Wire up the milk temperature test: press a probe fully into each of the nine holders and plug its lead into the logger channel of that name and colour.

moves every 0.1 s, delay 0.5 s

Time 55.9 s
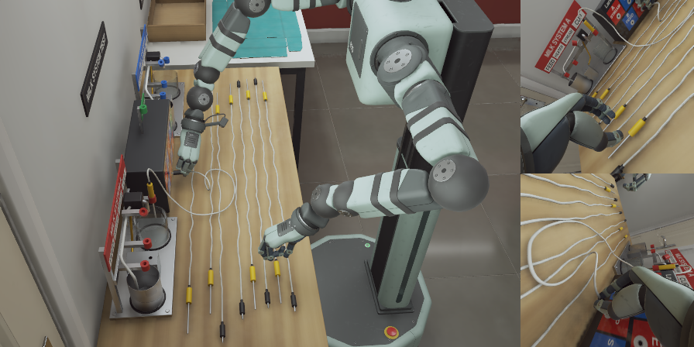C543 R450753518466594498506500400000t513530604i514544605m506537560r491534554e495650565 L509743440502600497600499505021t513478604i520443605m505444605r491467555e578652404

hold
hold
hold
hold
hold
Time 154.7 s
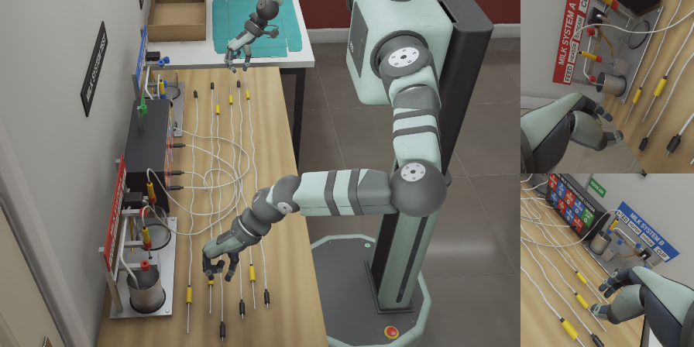C543 R484734618501598482403496475022t513522605i520557605m505556605r492534555e528624642 L478733415498594466600501497011t512478605i512444605m505464563r491467555e563657405

hold
L502500500
hold
hold
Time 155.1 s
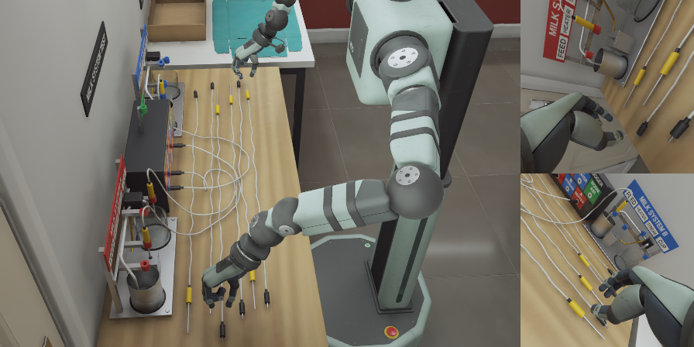C543 R489740619501600500401501485022t513522605i520557605m505556605r492534555e525626641 L479740405502594466600500506011t512478605i512444605m505464563r491467555e562658405

hold
hold
hold
R501500501
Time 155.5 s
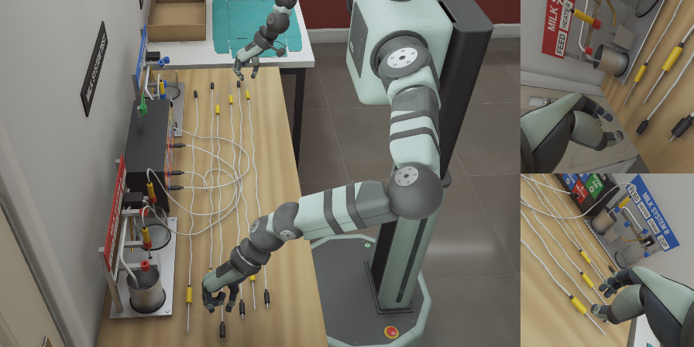C543 R490741619501600503401501486022t513522605i520557605m505556605r492534555e524627640 L479741403501594466600501507011t512478605i512444605m505464563r491467555e562659405

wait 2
R500500501
hold
R501500500 L500501500
L500512499
L501526498500501500500
L501534498e489518505
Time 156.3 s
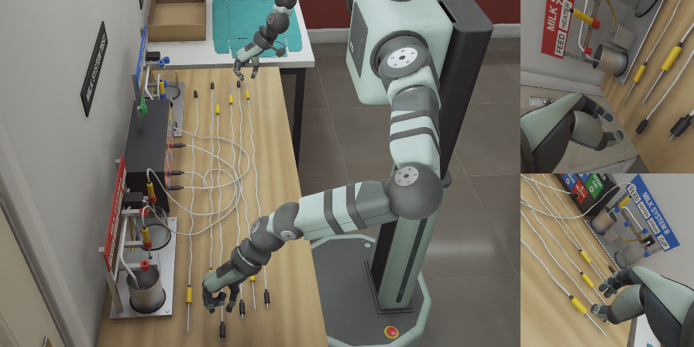C543 R490742619501600503401501486022t513522605i520557605m505556605r492534555e524627640 L479741403501594466600501507011t512478605i512444605m505464563r491467555e562659405

L501534498500501500500
L501527499
L500516500
L501507501
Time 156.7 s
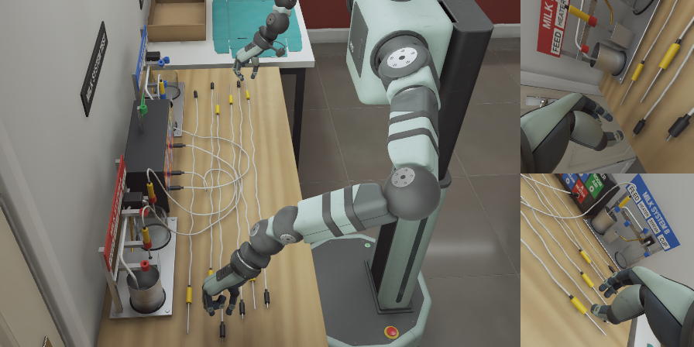C543 R490742619501600503401501486022t513522605i520557605m505556605r492534555e524627640 L479745403502594466600501507011t512478605i512444605m505464563r491467555e561660406

hold
hold
L501502499
Lt502500500
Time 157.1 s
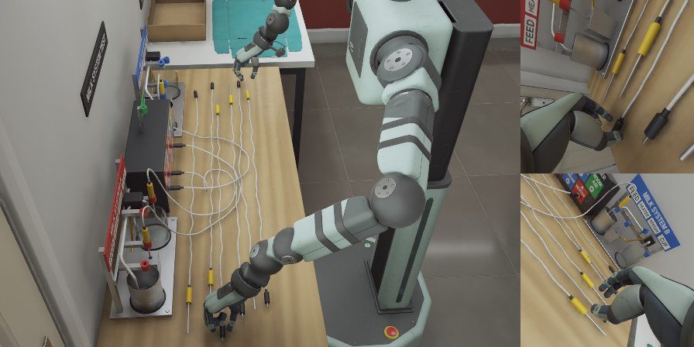C543 R490742619501600503401501486022t513522605i520557605m505556605r492534555e524627641 L478758402502594466600500506011t512478605i512444605m505464563r491467555e557666408

L501501499
L501500499
Lt502500500
Lt502500500
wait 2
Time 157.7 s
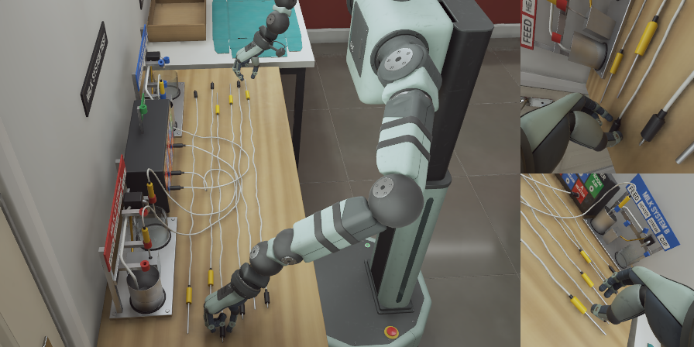C543 R490742619501600503401501486022t513522605i520557605m505556605r492534555e524627641 L478758402501594466600501506011t511477604i512444605m505464563r491467555e556667408

Lt500497500i500502500
Lt500496500i500504500
hold
L501500500t501495500i501504500
Lt501495500i501504500
Lt501495500i501504500
Lt501495500i500504500
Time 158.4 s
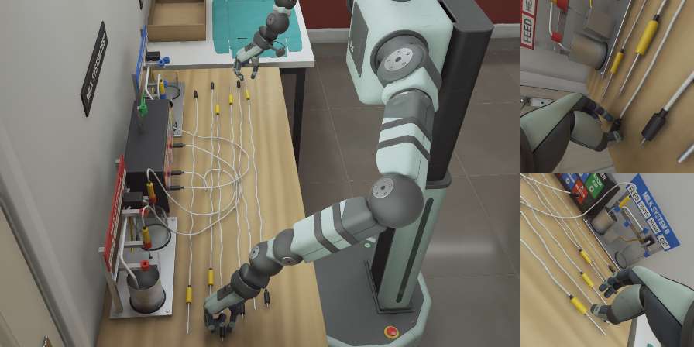C543 R490742619501600503401501486022t513522605i520557605m505556605r492534555e524627640 L478758402501594466600501506011t512478604i512444605m505464563r491467555e556667408

Lt501494500i500504500
Lt501496499i500502499
L501500500t502489496i501509496m500500498r500499499
Lt503483493i503515493m500500497r500500498
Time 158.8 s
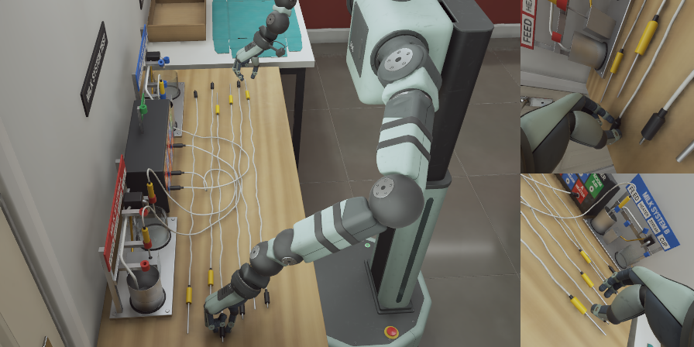C543 R490742619501600503401501486022t513522605i520557605m505556605r492534555e524627640 L479758402502594466600501506005t512474605i513449605m505464563r491467555e556667408

Lt503481492i503517492r500500497
Li503516493m500500497r500500498
Lt502485495i502514495m500500497r500500498
Lt502491497i501508497r500500498
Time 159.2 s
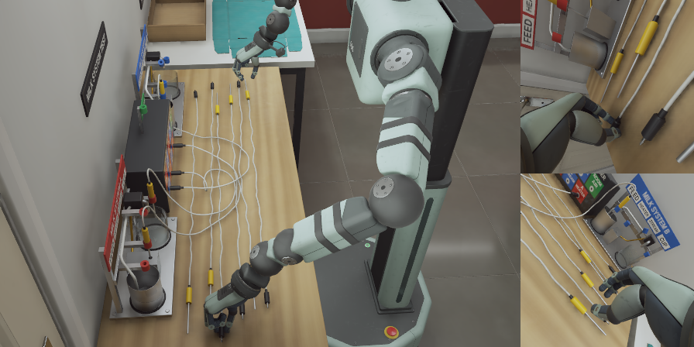C543 R490742619501600503401501486022t513522605i520557605m505556605r492534555e524627640 L478758402501594466600501506002t512472605i513451605m505464563r491467555e556667408

Lt502492498i501506498m500500497r500500498
Lr500500498
Li501507498m500500497r500499498
Lr500499498
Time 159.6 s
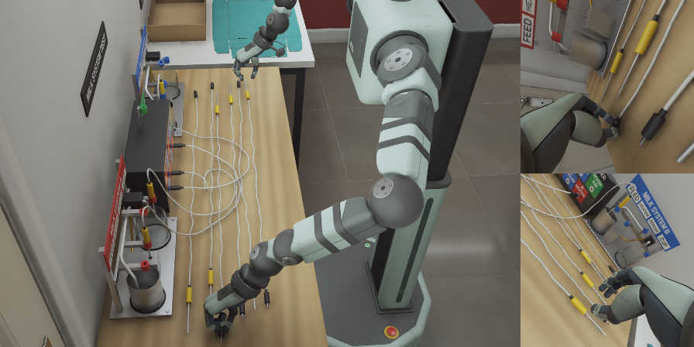C543 R490742619501600503401501486022t513522605i520557605m505556605r492534555e524627640 L478758402501594466600501506000t512470604i514452604m505463559r491466552e556667408

Lt503485496m500500498r500502500
Lt503485495r500502500
hold
Lr500501500
Lt502488496i501510497
Li502510496
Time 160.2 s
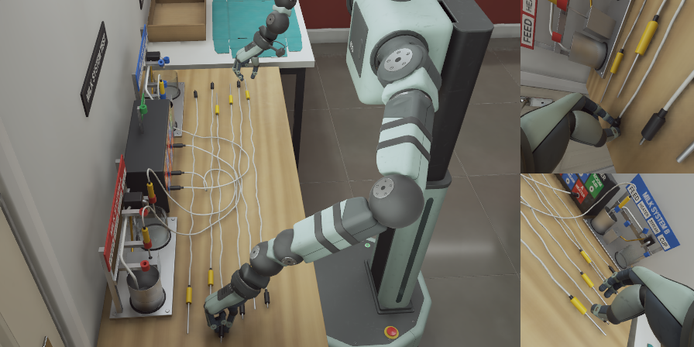C543 R490742619501600503401501486022t513522605i520557605m505556605r492534555e524627640 L478758402501594466600501506001t512471604i513452605m506463555r491466549e556667408

hold
hold
hold
hold
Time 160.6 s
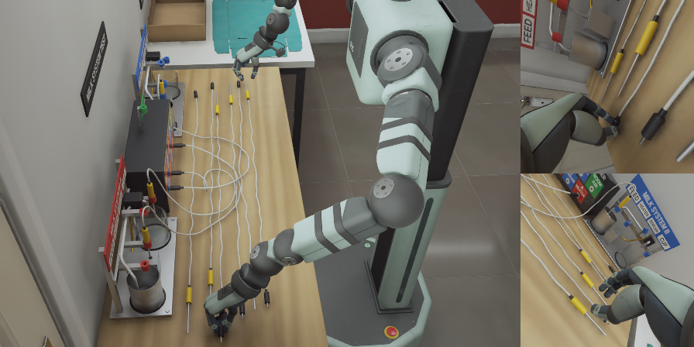C543 R490742619501600503401501486022t513522605i520557605m505556605r492534555e524627640 L479758402501594466600501506000t512469604i513450606m506463554r491468549e556667408

Lt501494498i501505498
Lt500501500i500501500
L501499500i500499500
Lt500501500
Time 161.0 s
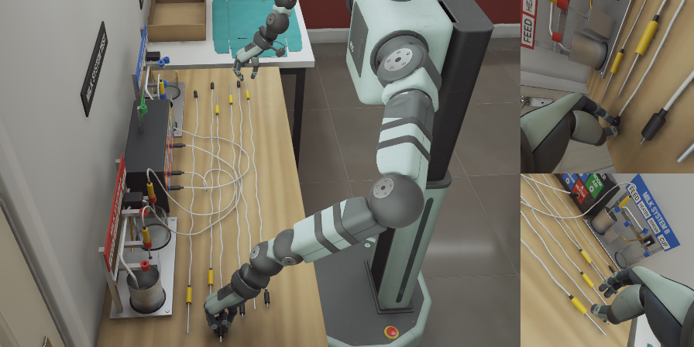C543 R490742619501600503401501486022t513522605i520557605m505556605r492534555e524627640 L478758402501594466600501506000t512469604i514450605m506463554r491468549e556667408

Li500499500
Lt500501500i500499500
Lt501505500i500495500
Lt501507500m500499503r500499503
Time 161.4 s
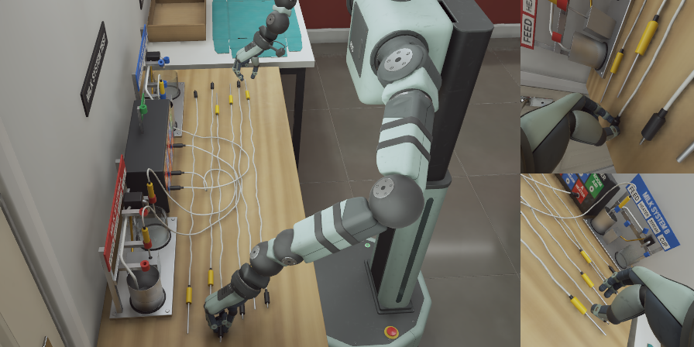C543 R490742619501600503401501486022t513522605i520557605m505556605r492534555e524627640 L478758402501594466600501506001t512469604i514449605m506463554r491468549e556667408

Li499496500m500500505r500499504
Li499499500m500500505r500498505
Lt500501500m500500505
L501498500m500500504r500499502
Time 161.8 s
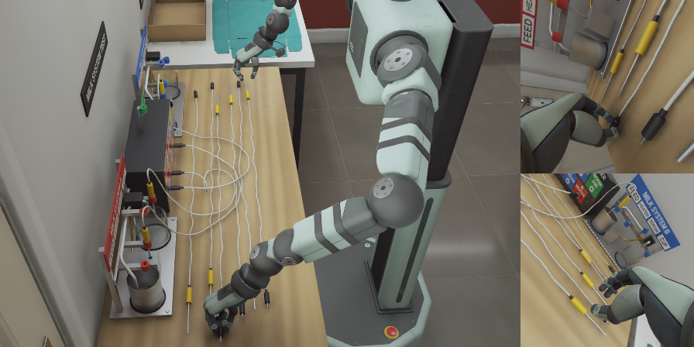C543 R490742619501600503401501486022t513522605i520557605m505556605r492534555e524627640 L478758402501594466600501506003t512471604i514448605m506463554r491468549e556667408

hold
L501498501r500500501
L501498501
hold
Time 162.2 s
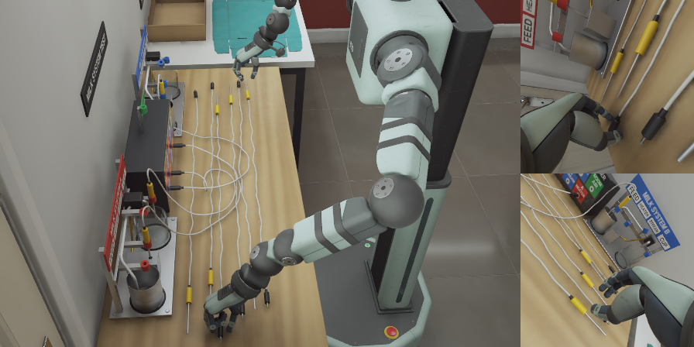C543 R490742619501600503401501486022t513522605i520557605m505556605r492534555e524627641 L478758402501594466600501506011t513477604i513443605m506463558r491467553e556667408

hold
hold
L501477500
L501457500
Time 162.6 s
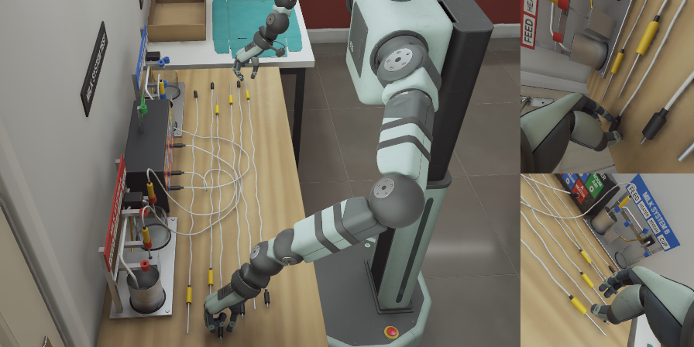C543 R490742619501600503401501486022t513522605i520557605m505556605r492534555e524627641 L479758402501594466600501506012t513477604i513443605m506463562r491466555e557666408

L501459500
L501472500
L501485500
L500494500
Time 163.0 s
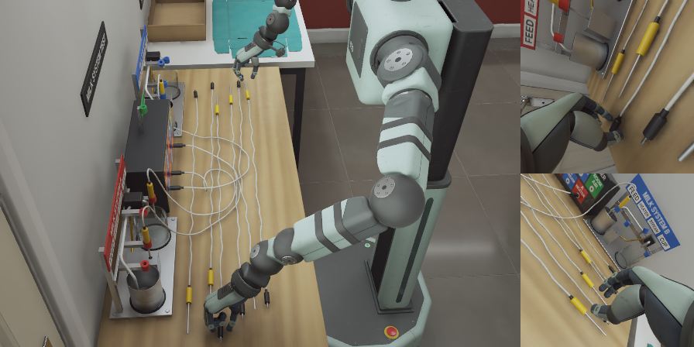C543 R490742619501600503401501486022t513522605i520557605m505556605r492534555e524627641 L479757402502594466600500506012t513477604i513443605m506463562r491466555e557666408

hold
hold
hold
L501512501
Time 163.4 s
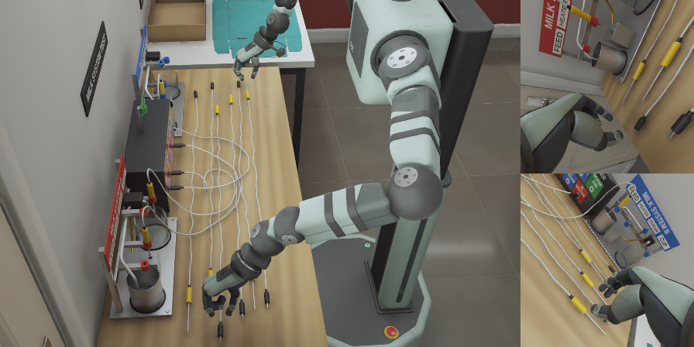C543 R490742619501600503401501486022t513522605i520557605m505556605r492534555e524627641 L479742402501594466600501506012t513477604i513443605m506463562r491466555e562659406

L500526501500501500500
L498534501
L498534500499501500500
L500527501e491516505
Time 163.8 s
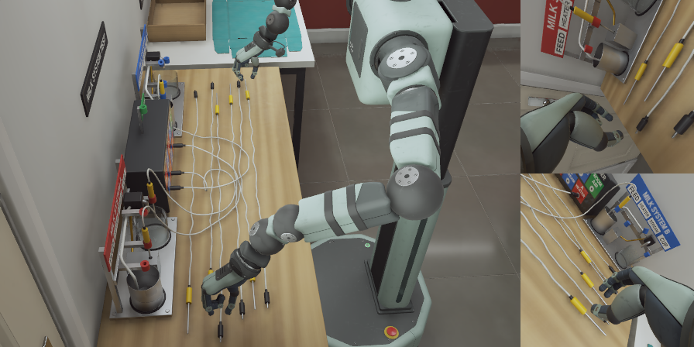C543 R490742619501600503401501486022t513522605i520557605m505556605r492534555e524627640 L479741402501594466600501506012t513477604i513443605m506463562r491466555e562659405

L501516501500501501500
L502506500
L502501500
hold
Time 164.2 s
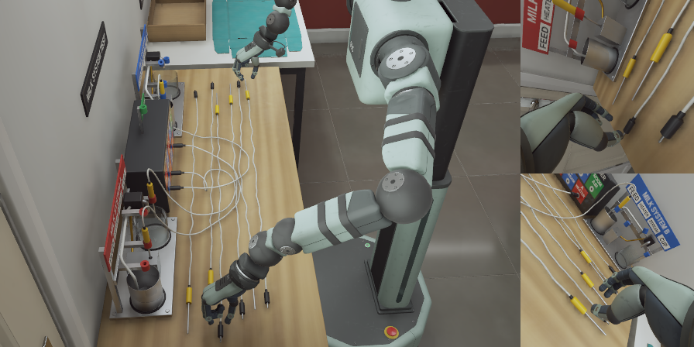C543 R490742619501600503401501486022t513522605i520557605m505556605r492534555e524627640 L478752402501594466600500505012t513477604i513443605m506463562r491466555e558662407

hold
Lt501499500i500502500
Lt500496500i500505500
hold
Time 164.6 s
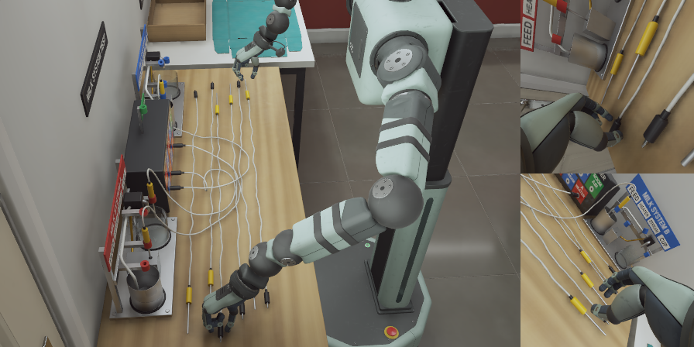C543 R490742619501600503401501486022t513522605i520557605m505556605r492534555e524627640 L478758402500594466600501504011t512477604i513443605m506463562r491466555e556667408

Li501505500
Lt501496500i501505500
Lt501496500i501505500
Lt501496500i501506500
Li501507499
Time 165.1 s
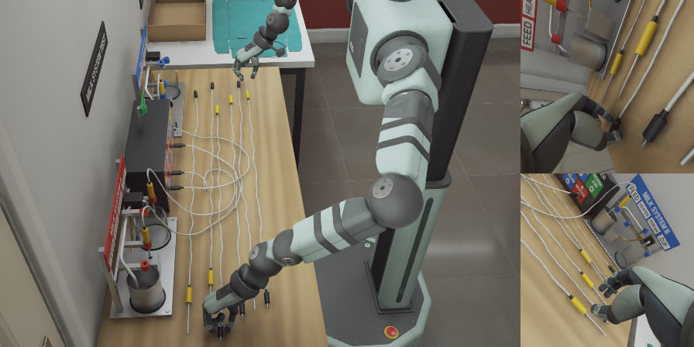C543 R490742619501600503401501486022t513522605i520557605m505556605r492534555e524627640 L478758402500594466600501504009t512476604i513446605m506463562r491466555e556667408

Lt501496499i501506498
Lt501489496i502513495m500500498r500500498
Lt502482493i503518492m500500497
Lt502481493i503518492r500500497
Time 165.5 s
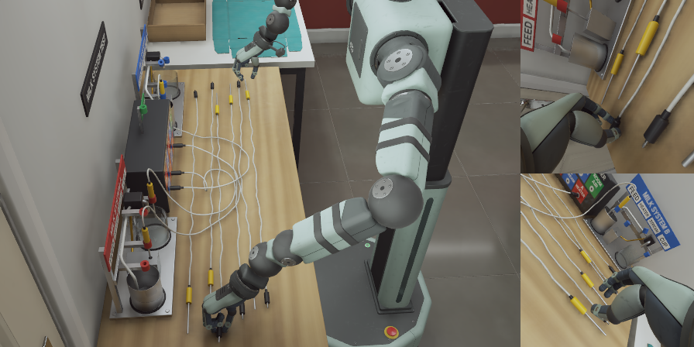C543 R490742619501600503401501486022t513522605i520557605m505556605r492534555e524627640 L477758402500594466600501504003t512472604i513450606m506463562r491466555e556667408

Lt502481493i503519492m500500497
Lm500500497r500500498
L501501501t503482493r500500498
Lt504482493m500500497r500500498
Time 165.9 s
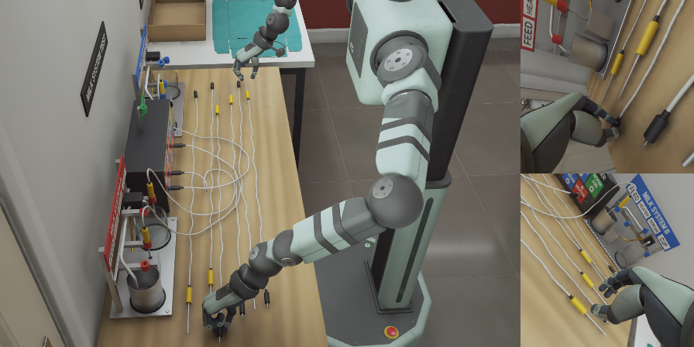C543 R490742619501600503401501486022t513522605i520557605m505556605r492534555e524627640 L477758402500594466600501504001t512471604i513452606m506463561r491466554e556667408

hold
Lm500500498r500502498
Lt505481493i500515494
hold
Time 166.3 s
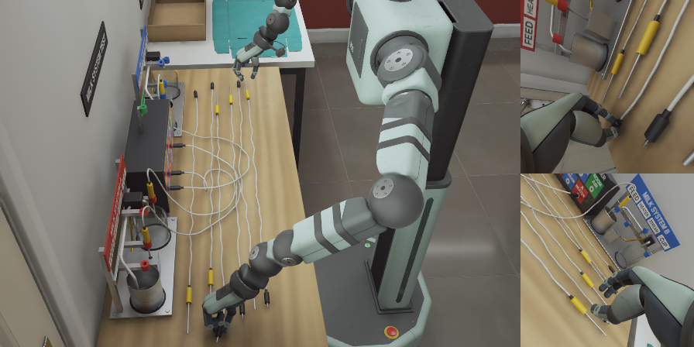C543 R490742619501600503401501486022t513522605i520557605m505556605r492534555e524627640 L477758402500594466600502504000t511470604i516453606m506463557r491466552e556667408

hold
hold
Li502516493
hold
hold
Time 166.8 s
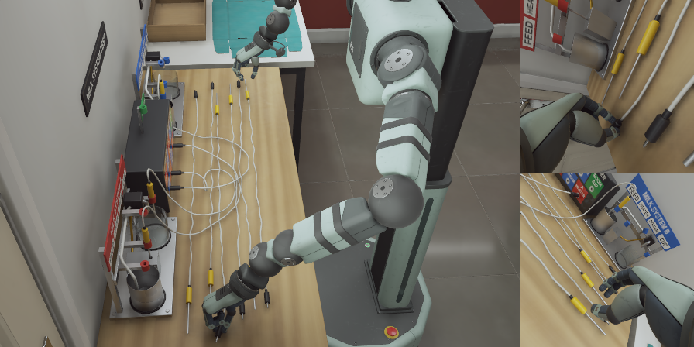C543 R490742619501600503401501486022t513522605i520557605m505556605r492534555e524627640 L477758402500594466600501504000t511470604i516453606m506463555r491468549e556667408

hold
hold
Lt505484494i498514494
Lt502493498i499506498
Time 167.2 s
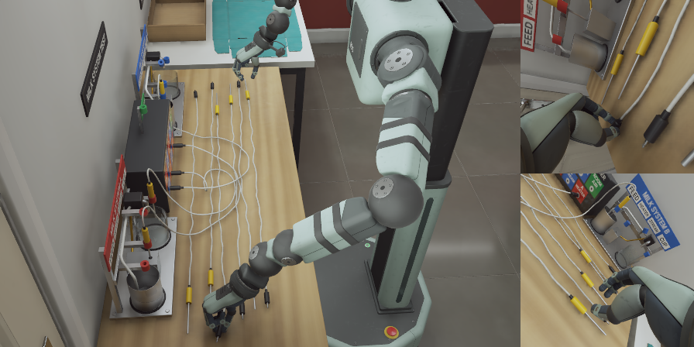C543 R490742619501600503401501486022t513522605i520557605m505556605r492534555e524627640 L477758402500594466600501504000t511470604i515452606m506463554r491468549e556667408

Lt501500500i499500500
Lt500501500i499499500
Li500498500
Lt501500499
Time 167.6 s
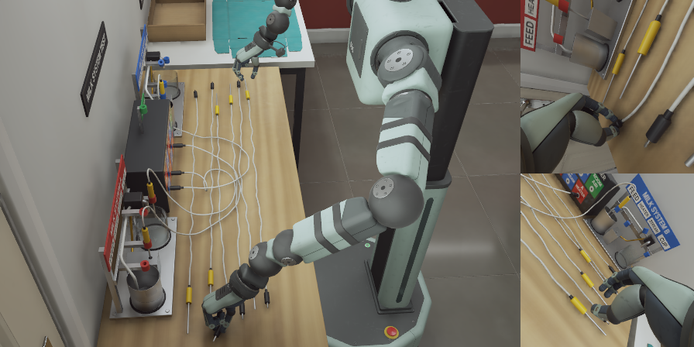C543 R490742619501600503401501486022t513522605i520557605m505556605r492534555e524627640 L477758402500594466600502504000t511469604i519453606m506463554r491468549e556667408

Lt501501499i499496500m500500501r500500501
Lt502505500i499491501m500500503r500499503
Lt502507500i495488500m500500505r500499504
Lt502506500i495487500m500500505r500499504
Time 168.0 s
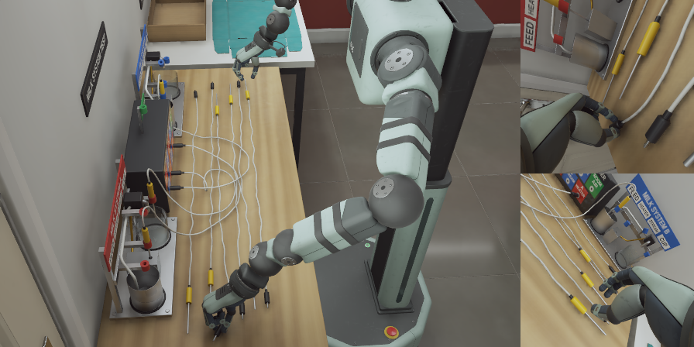C543 R490742619501600503401501486022t513522605i520557605m505556605r492534555e524627640 L477758402500594466600502504001t510471604i519453606m506463554r491468549e556667408

Lt501502500i493489500m500500505r500499504
Li495493500
Li497498500
L501493500i500504500
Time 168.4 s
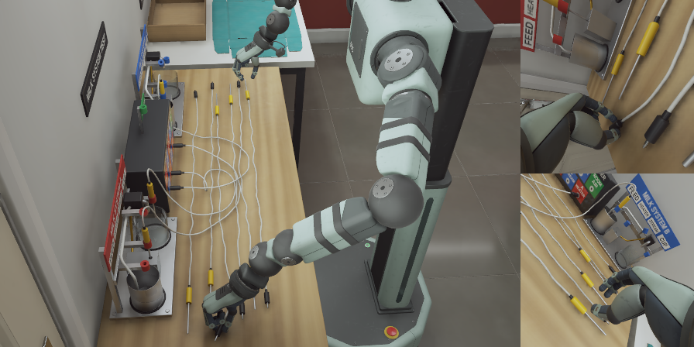C543 R490742619501600503401501486022t513522605i520557605m505556605r492534555e524627640 L477758402500594466600501504004t511474604i518452605m506463555r491468550e556667408

L501483500i501505500
L500471499i501505500
L501463500t500495499i501505499
L502466500t500501500i500499500
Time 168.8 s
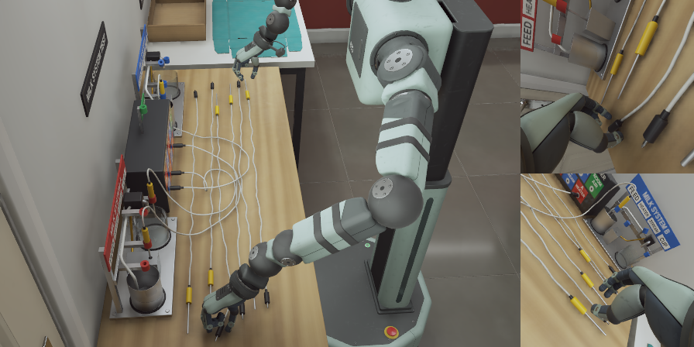C543 R490742619501600503401501486022t513522605i520557605m505556605r492534555e524627640 L477758402500594466600501504015t512479604i512439605m506464561r491467555e556667408

L501475500t500499500i500502500
L500486500t501493498i501508498m500500499r500500499
L500494501t501485496i502516496m500500497r500500497
Lt500502501i500498501m499500501r500500501
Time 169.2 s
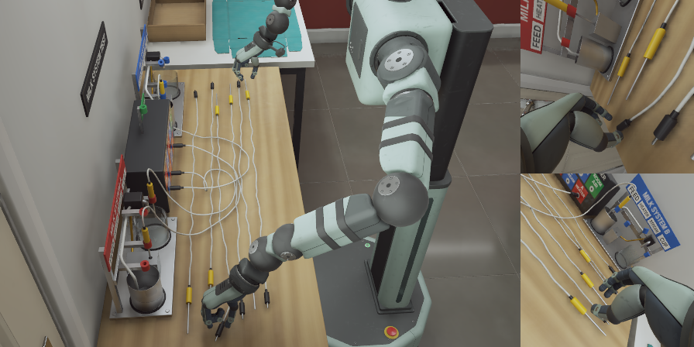C543 R490742619501600503401501486022t513522605i520557605m505556605r492534555e524627640 L477752402500594466600501504013t513478604i512442605m506463562r491466555e558664407

L501499500i499493502
Lm500500502
hold
hold
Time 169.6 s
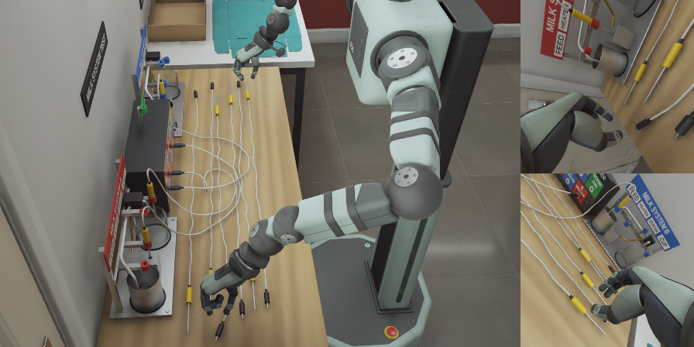C543 R490742619501600503401501486022t513522605i520557605m505556605r492534555e524627640 L478741402500594466600501504009t513476604i513445605m506463562r491466555e562659406

L501504500500503500500
L501510500500508500500
L502516501500513500500
L503521501500517500500
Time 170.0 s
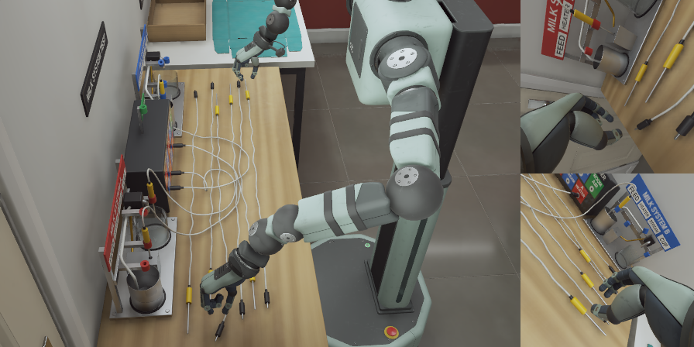C543 R490742619501600503401501486022t513522605i520557605m505556605r492534555e524627640 L478741402500594466600501504009t513476604i513445605m505463562r491467556e562659405

L503525501500517500500
L502527501500515501500
L502524501500511501500
L501517501
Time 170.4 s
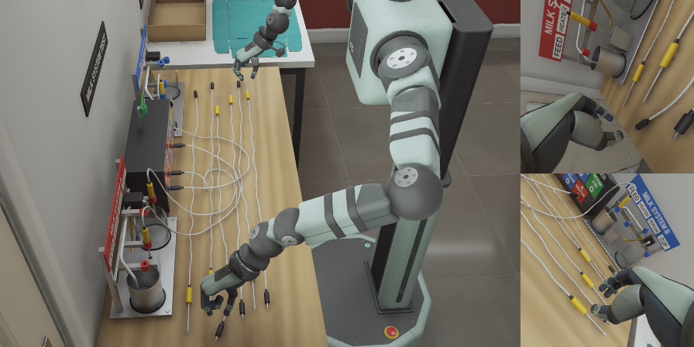C543 R490742619501600503401501486022t513522605i520557605m505556605r492534555e524627640 L478743402499594466600501499011t513478605i513444605m506463562r491466556e562659406

L501509501500501500500
hold
hold
hold
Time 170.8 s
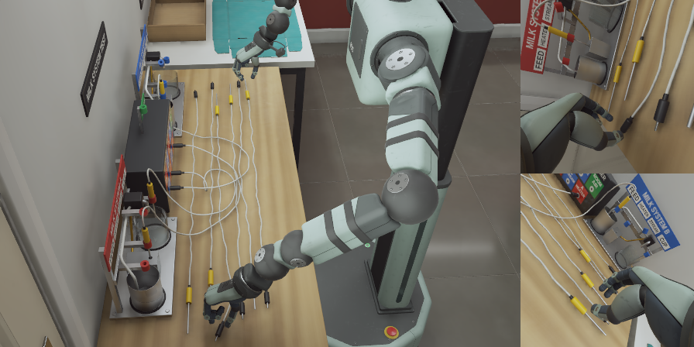C543 R490742619501600503401501486022t513522605i520557605m505556605r492534555e524627640 L478753402491594467597501475011t513478605i513444605m506463562r491466556e560663406

Lt501497500i500502500
L501500500t500494500i500505500
hold
Lt501494500i501505500
